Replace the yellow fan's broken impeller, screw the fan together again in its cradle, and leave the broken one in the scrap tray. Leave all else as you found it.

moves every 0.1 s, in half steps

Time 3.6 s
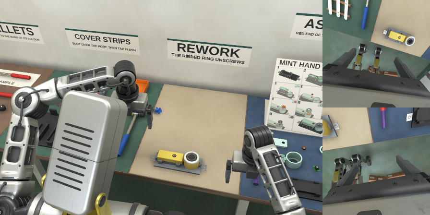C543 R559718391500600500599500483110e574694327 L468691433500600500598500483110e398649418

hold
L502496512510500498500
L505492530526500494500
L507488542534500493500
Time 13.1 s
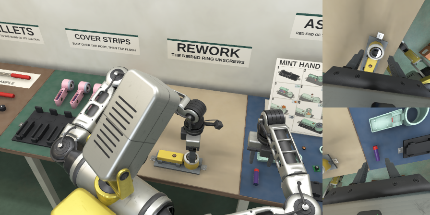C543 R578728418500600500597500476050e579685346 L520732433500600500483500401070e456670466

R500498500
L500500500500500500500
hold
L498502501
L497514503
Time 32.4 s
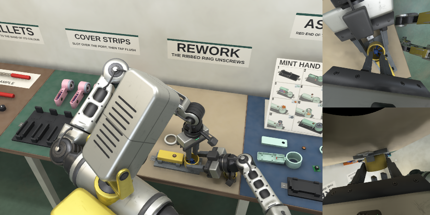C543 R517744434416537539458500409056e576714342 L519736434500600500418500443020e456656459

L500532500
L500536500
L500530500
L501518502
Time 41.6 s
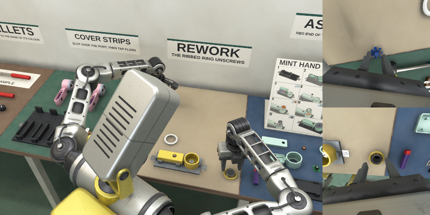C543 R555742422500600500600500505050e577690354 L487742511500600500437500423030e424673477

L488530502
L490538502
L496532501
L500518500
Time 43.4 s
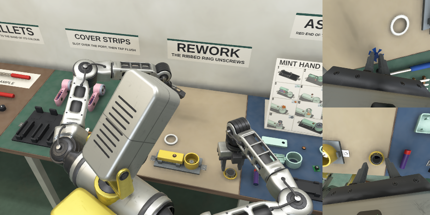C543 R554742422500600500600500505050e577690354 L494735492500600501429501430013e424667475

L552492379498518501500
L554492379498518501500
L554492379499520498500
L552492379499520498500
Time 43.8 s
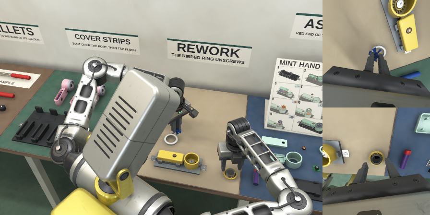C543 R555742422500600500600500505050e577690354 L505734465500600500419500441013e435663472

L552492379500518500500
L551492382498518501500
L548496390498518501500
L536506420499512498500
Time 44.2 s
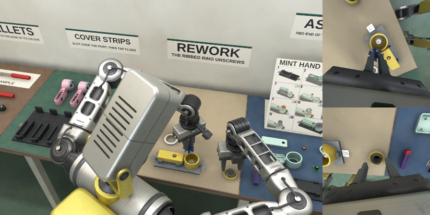C543 R555742422500600500600500505050e577690354 L517732438499600500411500454013e451660465

L522516451499506498500
L509512479
L502504495500502500500
hold
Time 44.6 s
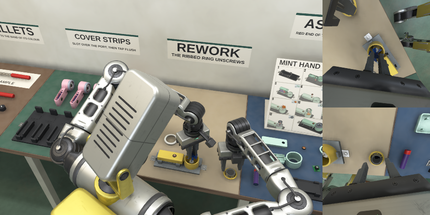C543 R554742422500600500600500505050e577690354 L519734433500600500411500455013e455661462

hold
R500516500 L501512502
R502530499 L501524502
R502534499 L500528500
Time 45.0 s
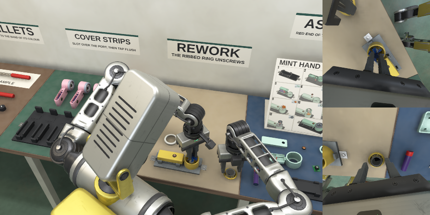C543 R555746422500600500600500505050e577692354 L519738434500600500411500455013e456662462

R500528500 L500526500
R500516500 L500526500
R500506500500500500481 L500530500
L500534500
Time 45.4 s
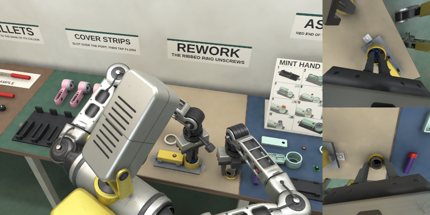C543 R555749422500600500600500505035e577693354 L519741434500600501411500455013e457664463

L500534500
L498526501
R501498502
R501486502500500500494
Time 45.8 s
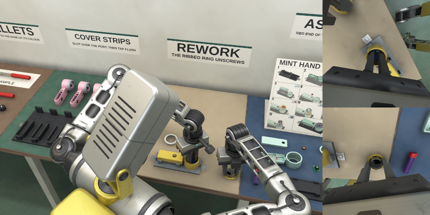C543 R555748422500600500600500505035e577693354 L519743434500600501411501455013e458665463

R501472502
R502466499
R502468499
R501480502
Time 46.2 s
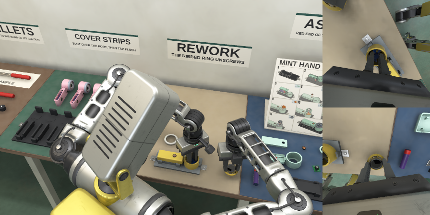C543 R555741422500600500600500505035e577691353 L519743434500600501411501455013e458665463

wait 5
R503502501
hold
hold
hold
L498510501
L498502501498500501510
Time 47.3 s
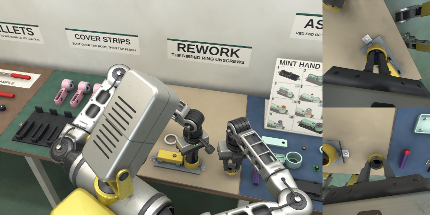C543 R555741422500600500600500505035e577690354 L519743434500600500411501455013e457665463

L500500500498500501507
L500500500
hold
L500496500
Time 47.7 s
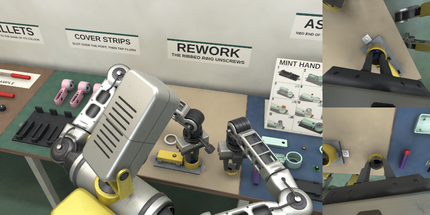C543 R555741422500600500600500505035e577690354 L519743434500600500411500455020e457665463

L500480500
R500498500 L497462503500500500540
R498478501 L487458522500498500540
R489458504500498500500 L474468544500496500540e460480513
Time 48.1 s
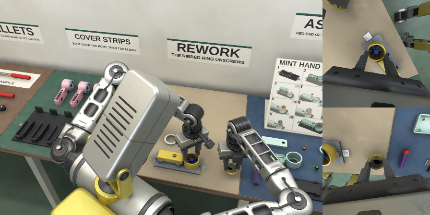C543 R555740422500600500600500505035e577690354 L518737436500600500411500455059e454662464

R458458514498490501500 L462486564500496500512
R428470523498480501500 L455502577500494500500
R411486530500476500500e479486557 L451510585500494500500
R405496532500474500500e474488561 L450512583501494502500
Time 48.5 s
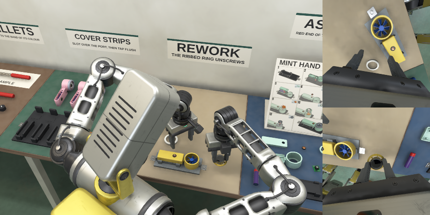C543 R544733426500600500599500515035e574686363 L510735449500600500413500452071e441661470

R404502530500474500500e467490566 L453516578501494502500
R406502529501476502500e463494566 L456524570500494500500
R426500524501480502500e470500550 L473532547
R449500517500486500500 L489538521
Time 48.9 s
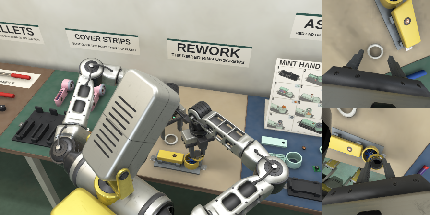C543 R522733433500600500594500534035e567684376 L500741466500600499415500448071e431665474

R474500510500492500500 L498526505
R491500504
hold
hold
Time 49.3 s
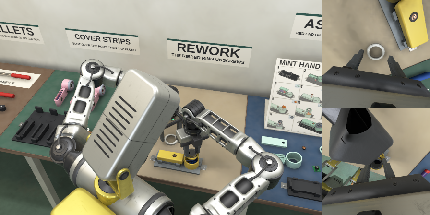C543 R519733434500600500593500537035e565685379 L500744466500600500415500448071e431667474

R501516497 L502514499
R501530497 L502528499
R502534499 L501534502
R500526500 L501528502500498500500
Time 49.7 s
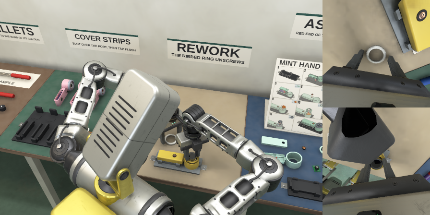C543 R519739434500600500593500537035e565687379 L500749466500600500415500448071e432669475

R500514500 L500518500
hold
R500502500
R500502500500500500515 L500500500500500500481
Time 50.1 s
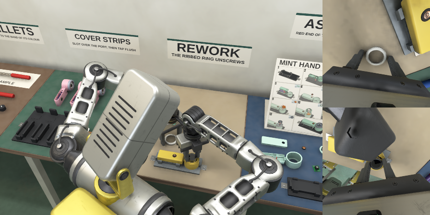C543 R519739434500600500593500537035e565688379 L500751466500600500415500447071e433670475

hold
hold
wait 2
L500500500500500500493
R500496500 L500496500500500500504
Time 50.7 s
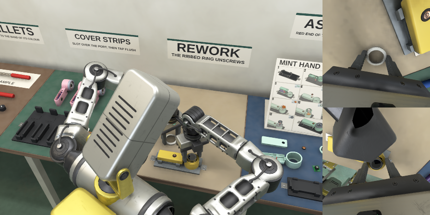C543 R519740434500600500593500537050e565688379 L500751466500600500415500447056e433670475

R500476500 L500478500
R506456498500502500500 L500454500
R535456491500512500500 L502428495
R570468482500522500500 L508418486
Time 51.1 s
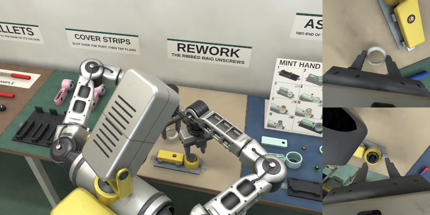C543 R524732432500600500595500532050e567685377 L500739466500600500415500447056e431666474

R591480476500528500500 L523436459
R597490474500530500500 L541464433
R601494474500530500500 L548486418
R601496474500530500500 L549498415
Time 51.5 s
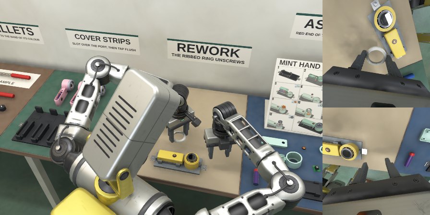C543 R546729427500600500599500510050e574684363 L509732451500600500415500447056e439661470

R599496473500532500500 L549502415500500500500
R599494473500532500500 L548502419e567488462
R601494474499530498500e512494453 L539500434
R596494476499528498500 L527500453
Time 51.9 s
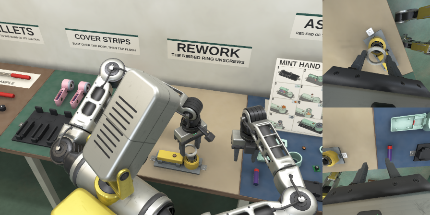C543 R567728421500600500599500487050e578685352 L518732435499600500415500447056e453658463

R576496480500524500500 L514500475
R554498486500518500500
R529498493
hold
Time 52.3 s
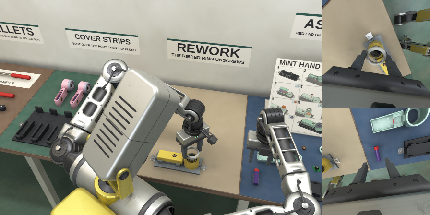C543 R577728418499600500597501476050e578685347 L519732434500600500415500447056e455658461

hold
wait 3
R498498501
hold
hold
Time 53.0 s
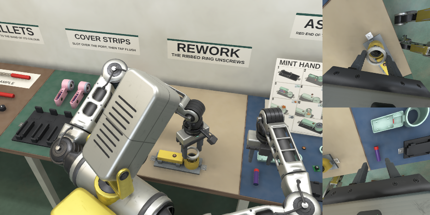C543 R577727419500600500597500477050e578684347 L519732434500600500415500447056e455658461

hold
L500518500500494500500
L502536499500490500500
L502538499500492500500
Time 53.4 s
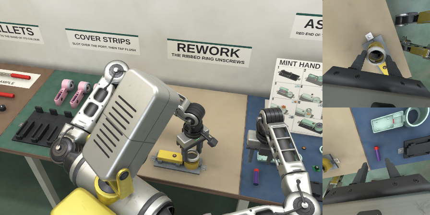C543 R577727419500600500597500477050e578684347 L519737434500600500417500444056e456660461

L500528500
L500514500
L500506500500504500500
L500502500500524500500
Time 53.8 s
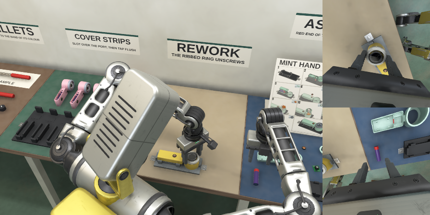C543 R577727419500600500597500477050e578684347 L519740434500600500416500445056e457661462

L500502500500548500500
L500502500500574500500
L500502500500592500500
L500502500500598500500
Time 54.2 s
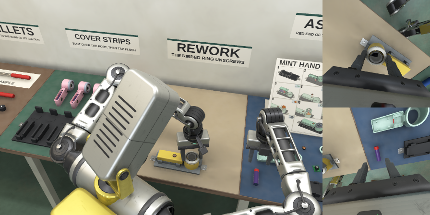C543 R577727419500600500597500477050e578684347 L519740433500600500400500499056e457664463

L500502500500598500500
L500502500500584500500
L500502500500566500500
L500502500500538500500
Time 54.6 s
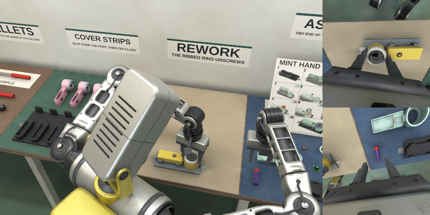C543 R577727418500600500597500477050e578684347 L519740433500600500413500549056e456668465

L500502500500514500510
L500502500500504500509
hold
L500500500500500500500
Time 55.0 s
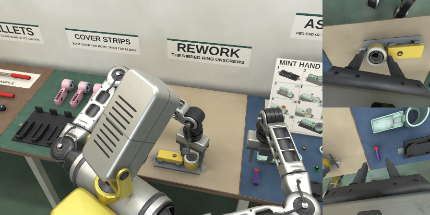C543 R577727418500600500597500477050e578684347 L519740433500600500416500554065e457668465

L500500500500496500500
L500500500500476500500
L500498500500450500500
L502498499500426500500
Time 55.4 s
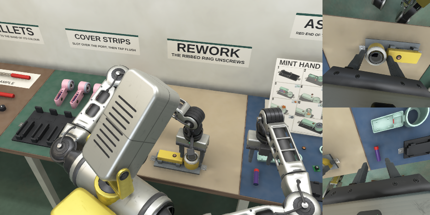C543 R577727419500600500597500477050e578684347 L519740433500600500405500531065e457667465

L502498499500410500500
L500500500500402500500
L500498500500404500500e499474487
L500500500500418500500
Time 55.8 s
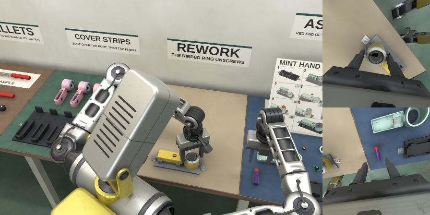C543 R577727419500600500597500477050e578685347 L519740433500600500407500462065e457663463

L500498500500436500500
L500500500500464500500
L500500500
hold
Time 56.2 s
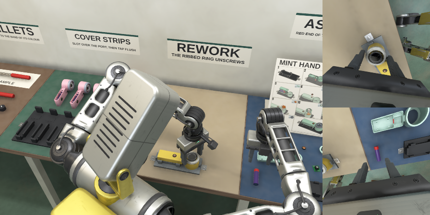C543 R577727419500600500597500477050e578685347 L519740433500600500418500443065e457661462

L501500502500500500485
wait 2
L500500500
hold
L500500500500502500492
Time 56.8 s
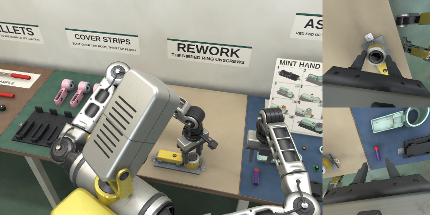C543 R577727419500600500597500477050e578685347 L519740434500600500418500442056e457661462

hold
L500500500500500500500
hold
L500500500500504500500
L500500500500528500500
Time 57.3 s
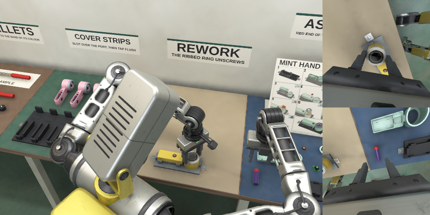C543 R577727419500600500597500477050e578685347 L519740434500600500416500446056e457661462

L500500500500556500500
L500500500500582500500
L500500500500600500500
L500500500500610500500
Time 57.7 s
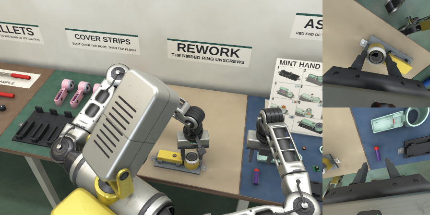C543 R577727419500600500597500477050e578685347 L519740434500600500400500507056e457665464

L500500500500612500500
L500500500500612500500
L500500500500610500500
L500500500500610500500
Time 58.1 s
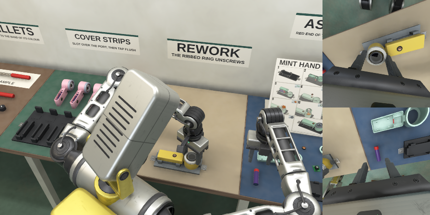C543 R577727419500600500597500477050e578685347 L519740434500600500438500578056e456670466

L500500500500612500500
L500500500498612501500e498512505
L500500500498612501500
L500500500500612500500
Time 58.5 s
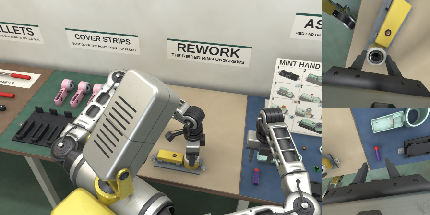C543 R577727419500600500597500477050e578685347 L519740434500600500516500599056e456673467

L500500500500612500500
L500500500500610500500
L501500502500610500500
L503500501500612500500
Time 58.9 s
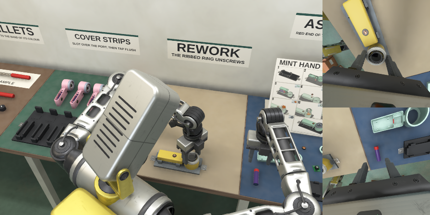C543 R577727419500600500597500477050e578685347 L519740434500600500583500555056e456677468

L502500499500612500500e501508502
L502500499500612500500
L500500500498612501500
L500500500498610501500
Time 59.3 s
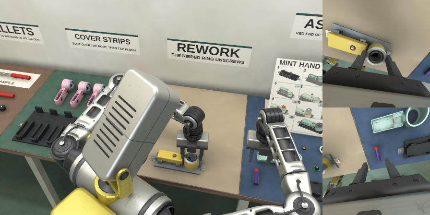C543 R577727419500600500597500477050e578684347 L519740434500600500597500476056e456679469

L500500500500610500500
L500500500500612500500
L500500500500608500500
L500500500500592500500e500502500
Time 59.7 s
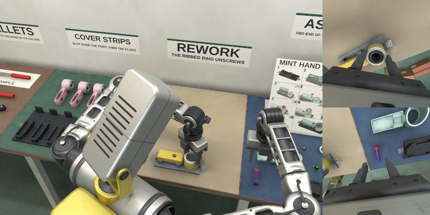C543 R577727419500600500597500477050e578684347 L519740434500600500558500418056e456682469

L500500500500572500500
L500500500500542500500
L500500500
hold
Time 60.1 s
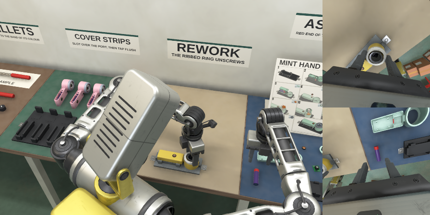C543 R577727418500600500597500477050e578685347 L519740434500600499528499404056e456682469

hold
L500500500502518499500
L500500500502532499500
L500500500500536500500
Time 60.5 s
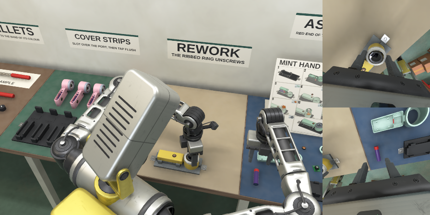C543 R577727418500600500597500477050e578684347 L519740434500600500514500401056e456682469

L500500500501534502500
L500500500501524502500
L500500500500514500514
hold
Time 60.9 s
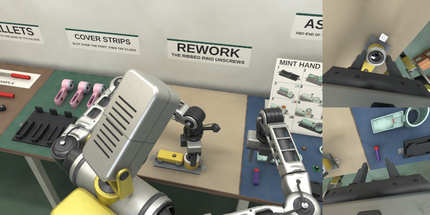C543 R577727419500600500597500477050e578684347 L519740434500600500503500400069e456683469

L498500501
hold
L500496500
L500482500
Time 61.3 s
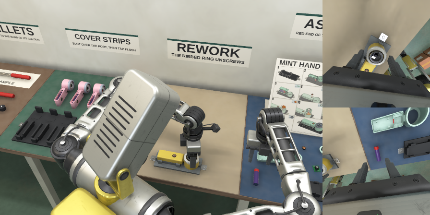C543 R577727419500600500597500477050e578685347 L519739434500600500501500400070e456683469

L497464499
L482448498
L469440497
L467448498
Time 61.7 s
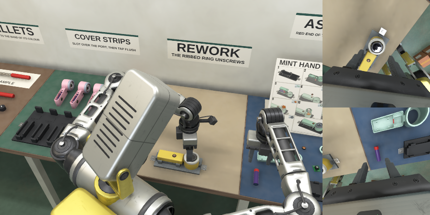C543 R577727419500600500597500477050e578685347 L515728433500600500501500400070e453678470

L475466497
L487484499
hold
hold
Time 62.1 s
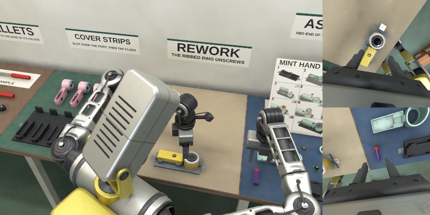C543 R577727419500600500597500477050e578685347 L512725433500600500501500400070e451675470

L500500500
hold
hold
hold
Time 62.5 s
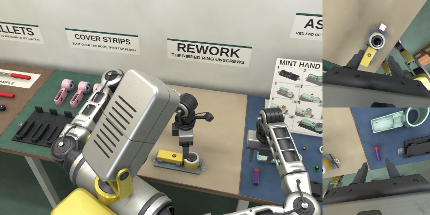C543 R577727419500600500597500477050e578685347 L512725433500600500501500400070e451675470

hold
hold
hold
hold
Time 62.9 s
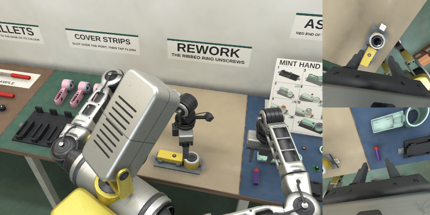C543 R577727419500600500597500477050e578685347 L512725433500600500501500400070e451675470

done
